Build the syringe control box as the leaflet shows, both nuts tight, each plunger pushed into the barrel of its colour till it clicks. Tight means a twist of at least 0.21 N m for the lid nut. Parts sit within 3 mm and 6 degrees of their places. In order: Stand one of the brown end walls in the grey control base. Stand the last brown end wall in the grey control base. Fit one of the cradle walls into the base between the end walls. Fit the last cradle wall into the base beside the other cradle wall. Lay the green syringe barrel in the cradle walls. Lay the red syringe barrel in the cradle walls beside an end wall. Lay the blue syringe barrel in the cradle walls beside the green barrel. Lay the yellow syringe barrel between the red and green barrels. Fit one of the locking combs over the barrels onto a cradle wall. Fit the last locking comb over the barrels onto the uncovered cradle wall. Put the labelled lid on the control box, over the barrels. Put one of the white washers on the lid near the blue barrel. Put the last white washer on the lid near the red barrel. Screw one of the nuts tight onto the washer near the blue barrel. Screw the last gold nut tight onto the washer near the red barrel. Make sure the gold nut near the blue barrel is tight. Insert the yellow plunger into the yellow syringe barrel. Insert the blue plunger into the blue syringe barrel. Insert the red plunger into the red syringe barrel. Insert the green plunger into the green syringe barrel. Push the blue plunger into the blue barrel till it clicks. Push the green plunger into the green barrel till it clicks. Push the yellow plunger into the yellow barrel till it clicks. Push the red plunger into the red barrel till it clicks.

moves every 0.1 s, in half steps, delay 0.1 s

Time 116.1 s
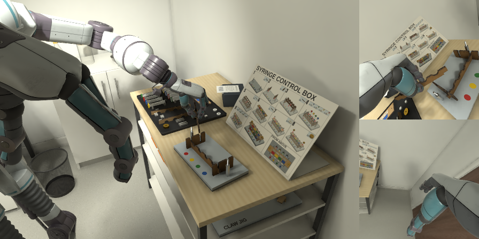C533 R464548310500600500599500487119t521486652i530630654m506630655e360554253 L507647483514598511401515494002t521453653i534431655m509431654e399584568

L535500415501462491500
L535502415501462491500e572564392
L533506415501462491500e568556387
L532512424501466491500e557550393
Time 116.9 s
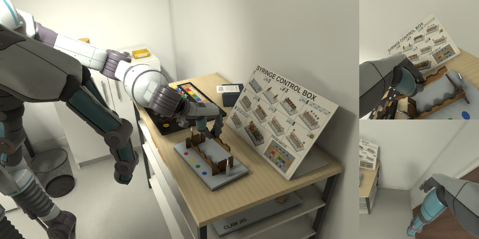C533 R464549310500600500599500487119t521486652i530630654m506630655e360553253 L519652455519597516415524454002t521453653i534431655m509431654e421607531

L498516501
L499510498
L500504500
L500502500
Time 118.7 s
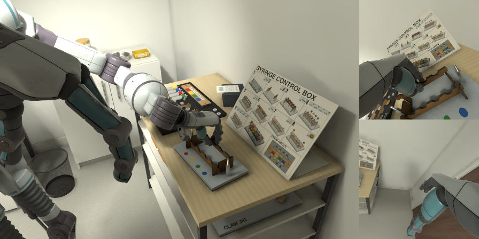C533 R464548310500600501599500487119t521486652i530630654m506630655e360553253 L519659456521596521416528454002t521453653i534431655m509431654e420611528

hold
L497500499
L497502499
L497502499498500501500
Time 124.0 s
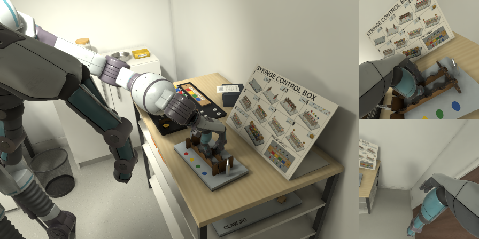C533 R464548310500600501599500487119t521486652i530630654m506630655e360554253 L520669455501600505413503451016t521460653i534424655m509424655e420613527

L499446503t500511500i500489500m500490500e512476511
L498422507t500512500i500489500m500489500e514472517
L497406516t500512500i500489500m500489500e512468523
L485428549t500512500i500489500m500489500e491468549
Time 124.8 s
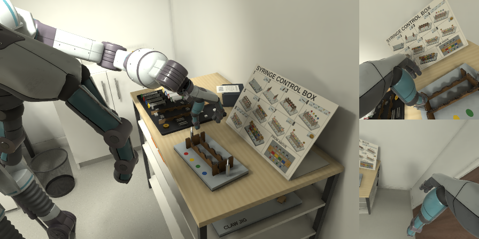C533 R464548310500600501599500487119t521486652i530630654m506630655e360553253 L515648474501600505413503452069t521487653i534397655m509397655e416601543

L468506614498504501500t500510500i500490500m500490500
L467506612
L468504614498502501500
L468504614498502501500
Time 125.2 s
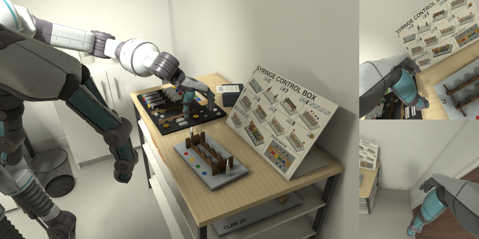C533 R464548310500600501599500487119t521486652i530630654m506630655e359553253 L508649498501600504411503454092t521498654i534386655m509386655e401593562

L466506614498502501500e432428569
L465506612498502501500e435422564
L468504614498502501500e437418557
L467506612498502501500
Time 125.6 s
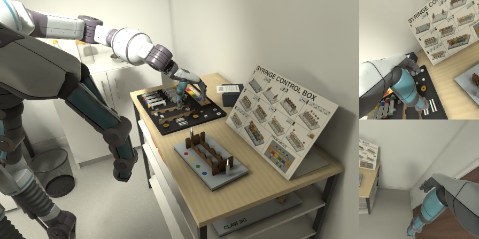C533 R464548310500600501599500487119t521486652i530630654m506630655e359553253 L501650522501600503411502455093t521498653i534385655m509385655e387579576

L467504612498502501500
L465506612498502501500
L468506614498502501500
L468504614498502501500
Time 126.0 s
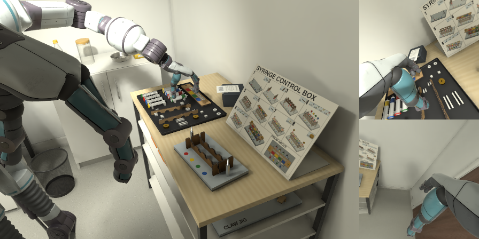C533 R464548310500600501599500487119t521486652i530630654m506630655e359553253 L494651545501600502410501457093t521498653i534385655m509385655e375561586

L468506614498502501500
L467504612497502499500
L469508605497502499500
L476524580
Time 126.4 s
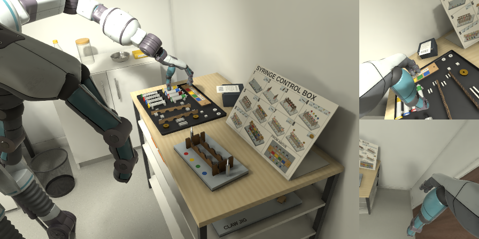C533 R464548310500600501599500487119t521486652i530630654m506630655e359553253 L487652569501600501409501458093t521498653i534385655m509385655e367545590

L485538551500502500500
L493538523
L499526509500500500500
L500516500
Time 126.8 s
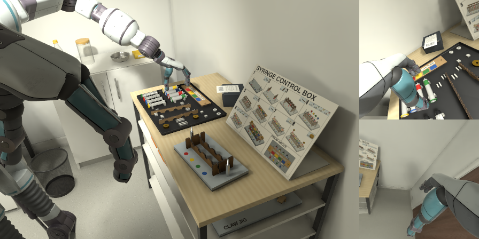C533 R464548310500600501599500487119t521486652i530630654m506630655e359553253 L484659579501600500409501460093t521498653i534385655m509385655e365541590

L499510498
hold
hold
hold
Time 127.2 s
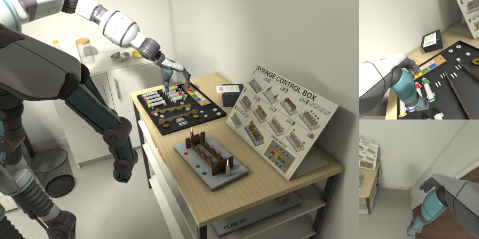C533 R464548310500600501599500487119t521486652i530630654m506630655e360553253 L484660578501600500409501459093t521498653i534385655m509385655e365543590

L504510499
L505524496503500501500
L506540494
L506546494
L503544497
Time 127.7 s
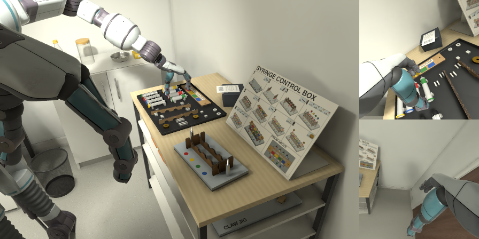C533 R464548310500600501599500487119t521486652i530630654m506630655e360553253 L485665578500600501409501459093t521498653i534385655m509385655e367548589

L500536500
L500526500
L500518500
hold
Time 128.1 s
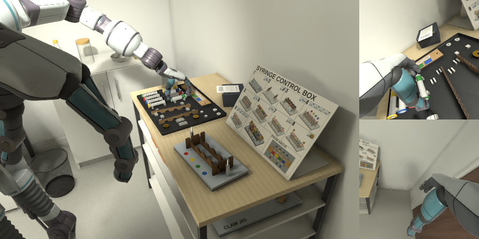C533 R464548310500600500599500487119t521486652i530630654m506630655e360553253 L485673577500600501409500459093t521498653i534385655m509385655e368554588

L499504498
hold
hold
Lm500502500
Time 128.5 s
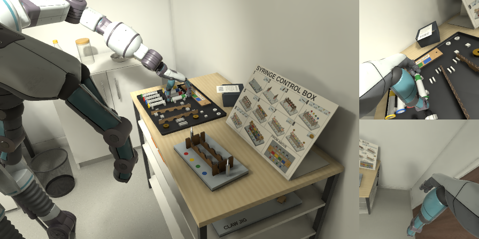C533 R464548310500600501599500487119t521486652i530630654m506630655e360553253 L485674577500600501409501459093t521498653i534385655m509385655e368555588

Lt500496500i500503500m500505500
hold
Li500503500m500505500
Lt500496500i500503500m500505500
Lt500501500i500503500m500500499
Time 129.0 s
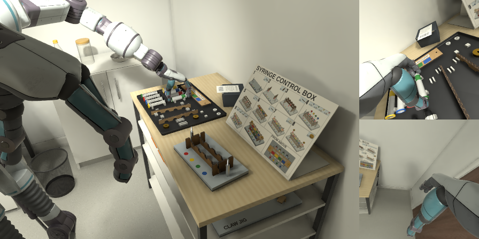C533 R464548310500600501599500487119t521486652i530630654m506630655e360553253 L485674577500600501409501459086t521495653i534388655m509390655e368555588

Li500503500m500499500
Li500504500
hold
Lt500497500i500499500m500502500
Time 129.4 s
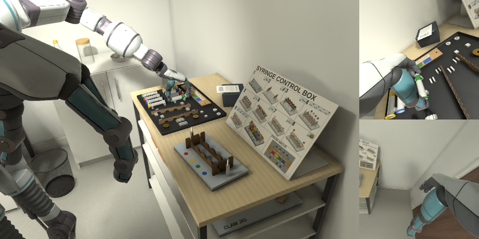C533 R464548310500600501599500487119t521486652i530630654m506630655e360553253 L485674577500600501409501459086t521497653i534392655m509390655e368555588

Lt501493501i499500500m500504500
Lt501489500i499502500m500505499
Lt501491500i500504500
Lt500492500i500505500m500505499
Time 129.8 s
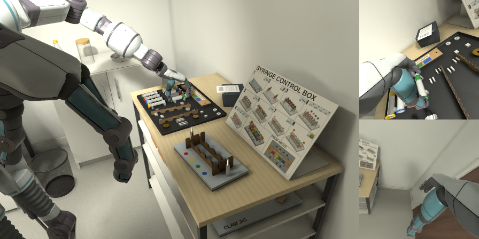C533 R464548310500600501599500487119t521486652i530630654m506630655e360553253 L485674577500600501409501459082t522493654i533391655m509391654e368555588

Li500506500m500506500
hold
hold
L500490500
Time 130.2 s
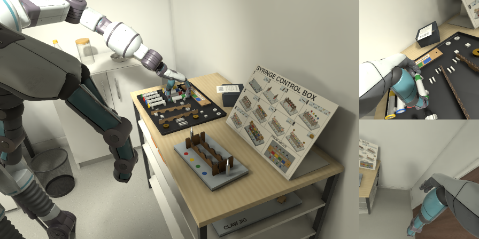C533 R464548310500600501599500487119t521486652i530630654m506630655e360553253 L485674577500600501409501459081t522493653i534392655m509392655e368555588

L500478500
L500468500
L501460502
L500442500
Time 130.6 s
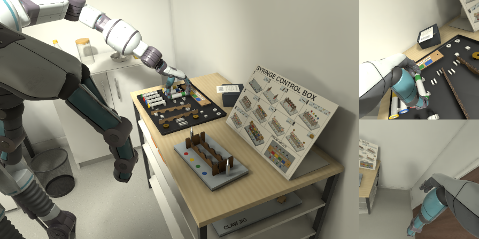C533 R464548310500600500599500487119t521486652i530630654m506630655e360553253 L485669577500600501409501459081t522493653i534392655m509392655e368552589

L503424495
L508418472
L514426445501498502500
L523452417
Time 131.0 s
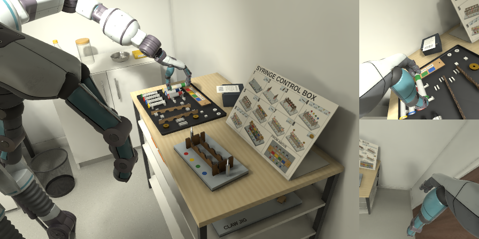C533 R464548310500600500599500487119t521486652i530630654m506630655e360553253 L486654573501600501409501459081t521493653i534392655m509392655e366543590

L530478400
L531498391498498501500
L533498390e539576483
L531496391500498500500e545578477
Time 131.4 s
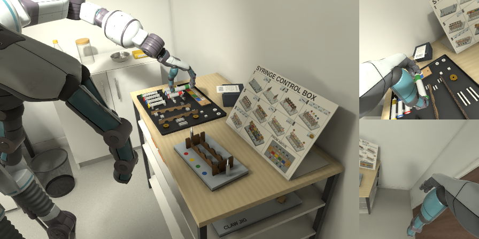C533 R464549310500600500599500487119t521486652i530630654m506630655e360553253 L492649553500600501410500457081t521493653i534392655m509392655e369551588

L531496391502498499500e549582471
L531496391e553584464
L529500389500498500500e556584458
L531498391500498500500e560578453
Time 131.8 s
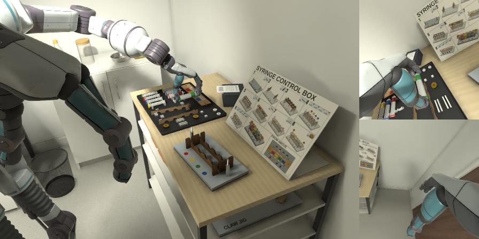C533 R464548310500600500599500487119t521486652i530630654m506630655e360554253 L499649530500600501410501456081t521493653i534392655m509392655e379568583

L532498393500498500500
L531498391500498500500
L531496391500498500500t499492500
L531498391500498500500
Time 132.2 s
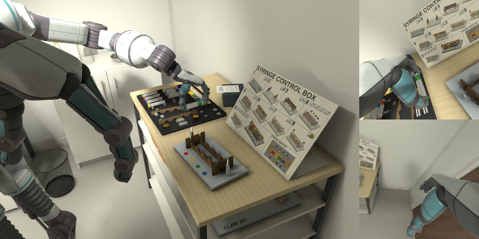C533 R464548310500600500599500487119t521486652i530630654m506630655e360554253 L505648507500600501411500454081t521493653i534392655m509392655e392584572

L531496391502498499500e569552427
L530498391502498499500e569546422
L530496391500498500500e566542419
L530500391500498500500e565540416
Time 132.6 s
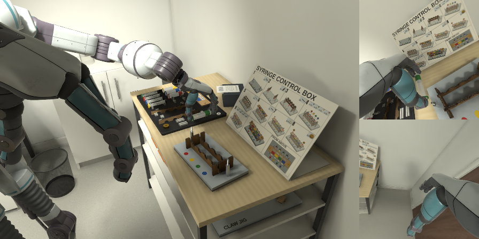C533 R464548310500600500599500487119t521486652i530630654m506630655e360553253 L512647484500600501412501453081t520493653i534392655m509392655e406596556

L532496393500498500500e564534412
L531496391500498500500e560528409
L531500395499498498500e555524410
L524522414501498497500e538524424
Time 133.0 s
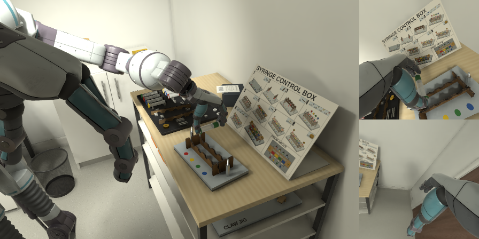C533 R464548310500600500599500487119t521486652i530630654m506630655e360553253 L519647461500600501413500451081t520493653i534392655m509392655e419603538

L516548440502498499500e519526443
L507558470e503524470
L502554493e492518490
L498544501
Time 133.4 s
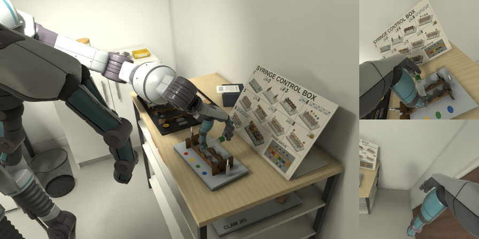C533 R464549310500600500599500487119t521486652i530630654m506630655e360553253 L522656450500600502413501450081t520493653i534392655m509392655e425608525

L501524502
L500512500
L500510500
hold
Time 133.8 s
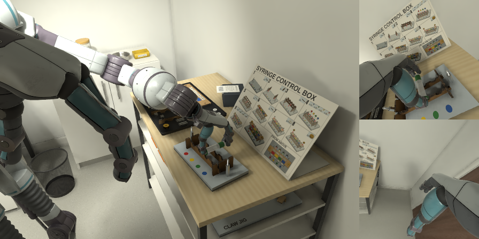C533 R464548310500600500599500487119t521486652i530630654m506630655e360553253 L521661450500600502413501450081t520493653i534392655m509392655e423610525

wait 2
Lt501492500
L498502501
L498512501499500498500
L498522501501500496500
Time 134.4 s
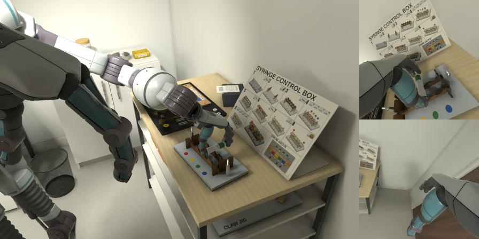C533 R464548310500600501599500487119t521486652i530630654m506630655e360553253 L521662450500600502413501450081t521493653i534392655m509392655e423611525

L499524503
L501520502
L503514501
L502512499
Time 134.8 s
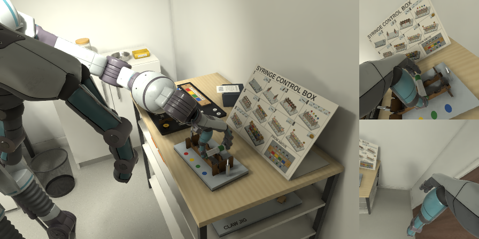C533 R464548310500600501599500487119t521486652i530630654m506630655e360554253 L521666451502600502413503450081t521493653i534392655m509392655e422612525

hold
L500502500
hold
hold
Lt501496500i500502500m500502499
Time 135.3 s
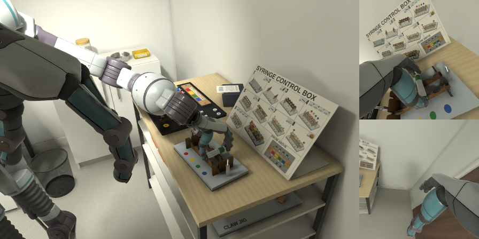C533 R464548310500600501599500487119t521486652i530630654m506630655e360553253 L522668450502600502413503450081t521493653i534392655m509392655e421613524

Lt501500500i500501500m500501500
Lt500501500i500499500m500499500
Li500499500
Lt499500500i500499500m500499500
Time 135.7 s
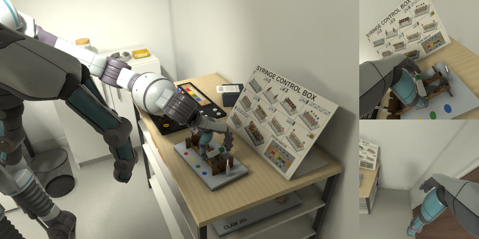C533 R464548310500600501599500487119t521486652i530630654m506630655e360554253 L522668450502600502413503450084t521495653i534391655m509391655e421613524

Lt500501500i500498500m500498500
Lt500505500i500495500m500494500
Lt500508500i500492500m500492500
Lt500506500i500494500
Lt500502500
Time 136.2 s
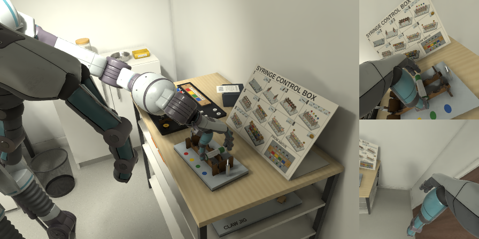C533 R464548310500600501599500487119t521486652i530630654m506630655e360554253 L522668451502600502413503450097t521501653i534384655m509384655e421613524

hold
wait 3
L500490500t500497501i500503500m500503500
L500478500t500495501i499501500m500501500
L500462500t500498500
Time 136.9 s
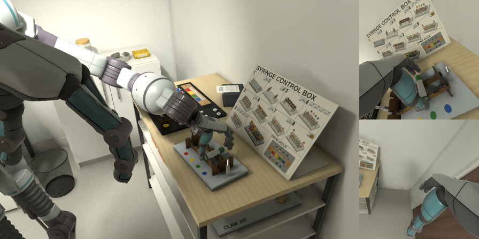C533 R464548310500600501599500487119t521486652i530630654m506630655e360554253 L522666451502600502413503450096t521500653i534384655m509383655e421613524

L498450501m500501500e511478509
L498430507t500497500i500502500m500502500e514470517
L494418521t501500500i500499500m500500499
L483440552501502502500i500501500m500501500
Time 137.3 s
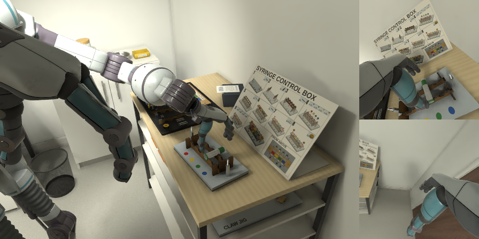C533 R464548310500600501599500487119t521486652i530630654m506630655e360553253 L521654451503600502413503450092t521497653i533385655m509385655e423609527

L476466586t500502500
L469490605501502502500e450472590
L469498609e444466592
L468504607499502503500
